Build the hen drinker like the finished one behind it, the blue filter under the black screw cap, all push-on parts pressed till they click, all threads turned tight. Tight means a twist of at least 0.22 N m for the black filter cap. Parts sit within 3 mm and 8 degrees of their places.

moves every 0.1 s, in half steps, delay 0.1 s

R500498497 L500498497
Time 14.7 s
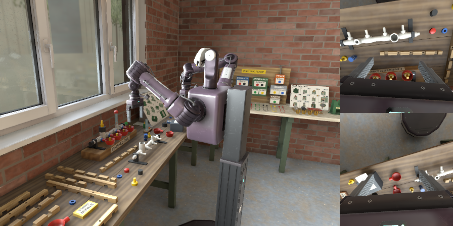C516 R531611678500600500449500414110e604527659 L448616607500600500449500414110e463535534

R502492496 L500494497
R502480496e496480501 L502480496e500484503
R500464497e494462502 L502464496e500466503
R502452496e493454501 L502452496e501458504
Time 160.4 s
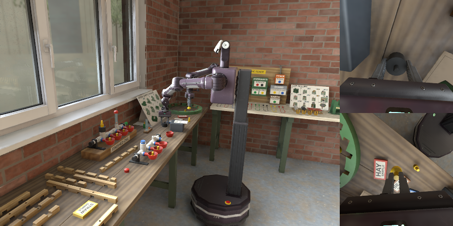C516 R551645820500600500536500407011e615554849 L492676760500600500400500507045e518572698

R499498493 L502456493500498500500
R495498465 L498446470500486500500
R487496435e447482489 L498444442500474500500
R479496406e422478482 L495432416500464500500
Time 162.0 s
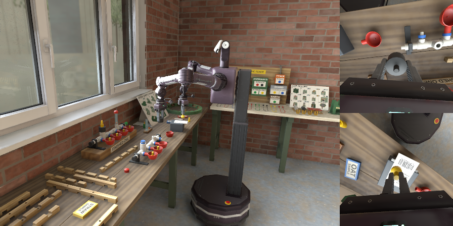C516 R530644740500600501536500407011e554546804 L484640678500600501452500412045e528549622

R490500456 L498490447498480501500e522506476
R496500483 L499494477498490501500
L502496496
hold
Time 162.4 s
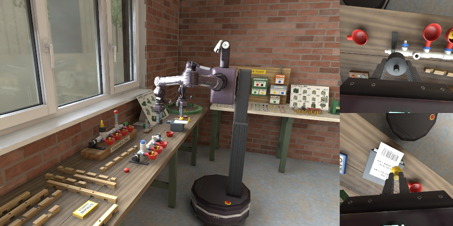C516 R527644728500600500536500407011e550548793 L483638664500600500467500405045e535551614

R503498500
hold
hold
R503498503 L503498503
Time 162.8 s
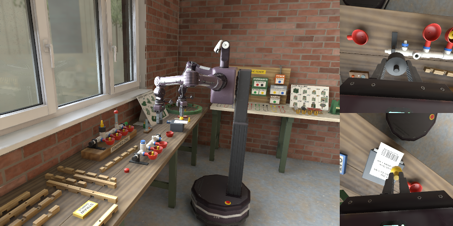C516 R527644728500600500536500407011e550548793 L483638664500600500467500405045e535551614

R502500506 L502498506
hold
hold
hold
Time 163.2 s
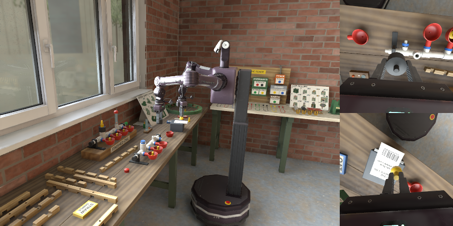C516 R527645729500600500536500407011e550548794 L483638665500600500467500405045e534551615

hold
B500504500
B500510500
B501517500
R502498496 B501524500
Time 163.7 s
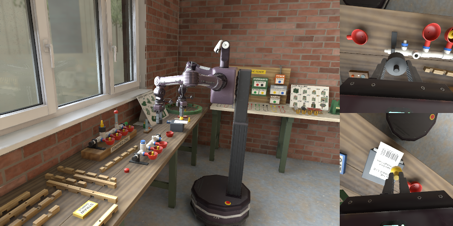C516 R527644728500600500536500407011e549548792 L483637664500600500467500406045e534551613

B501531500
B501536500
B502541500
B502545500
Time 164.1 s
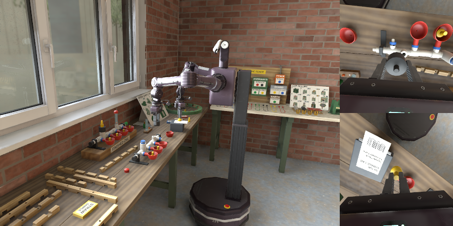C516 R522644715500600500536500407011e545548779 L478638651500600500467500406045e529551600

B502549500
B502553501
B502555501
B502556500
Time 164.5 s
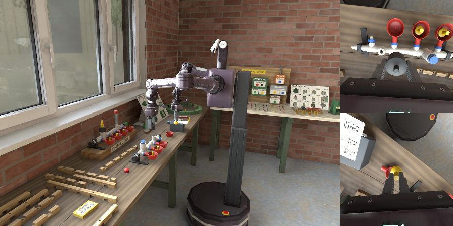C516 R515644694500600500536500407011e537548759 L470638630500600500467500405045e522551580

B503557500
B503557500
B502556500
B502554500
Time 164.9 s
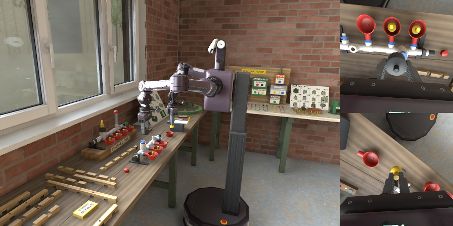C516 R506644670500600500536500407011e528548735 L461638606500600500467500405045e513551556

L504496502 B502552501
B502548501
B502543500
B502538500
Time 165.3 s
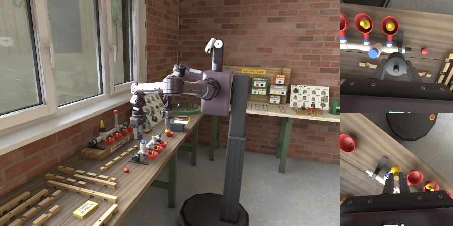C516 R497644646500600500536500407011e518548709 L452638581500600501468500405045e503551530

B501534500
B501528500
B501521500
B501514500
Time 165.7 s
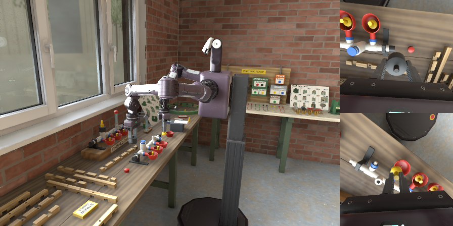C516 R492644634500600500536500407011e515548699 L448638570500600500468500405045e499551520

B500507500
hold
hold
hold
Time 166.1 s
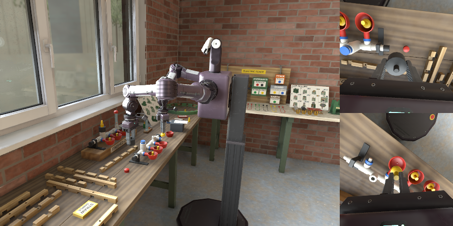C516 R491644630500600500536500407011e513548695 L447638566500600500468500405045e498551516

hold
hold
R502526496
R503550495
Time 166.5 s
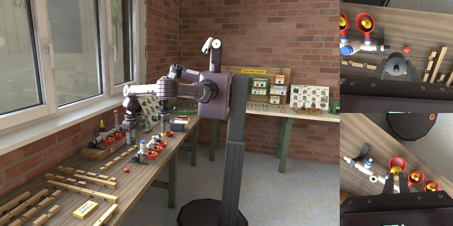C516 R491644630500600500536500407011e513548695 L447638566500600500467500405045e498551516

R502550496
R502536496 L503496503
R504518499
R503504500
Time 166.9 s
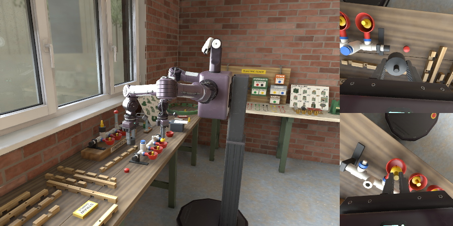C516 R491655629500600500536500407011e512554692 L447638566500600500468500405045e498551516

hold
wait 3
R503498503
hold
hold
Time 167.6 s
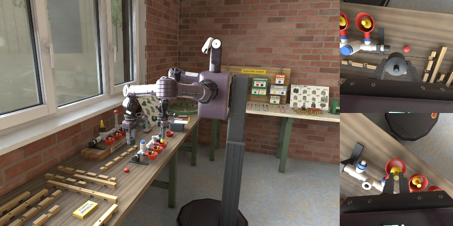C516 R491655629500600500536500407011e511554692 L447638566500600500468500405045e498551516

hold
R504516502
R505532503
R504532502
R501526502e498512494
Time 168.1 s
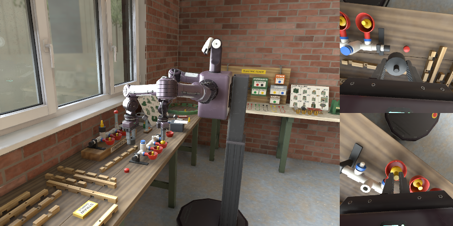C516 R491659629500600500536500407011e511557692 L447638566500600500468500405045e498551516

R503522503e498508491
R504516502
R503508500
hold
